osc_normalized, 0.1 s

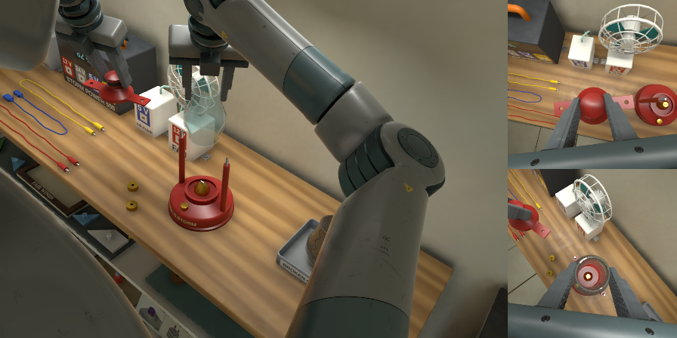R 578 281 318, 30 31 -90, 72 -70 0, 55. L 530 498 268, 37 13 -92, 34 -94 1, 41. Camera 44 -220 793, 61 42 -67, 64 -76 11

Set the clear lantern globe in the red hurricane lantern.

[0.000, 0.000, -0.031, 0.000, 0.000, 0.000, 0.21, 0.000, 0.000, 0.000, 0.000, 0.000, 0.000, 0.52]
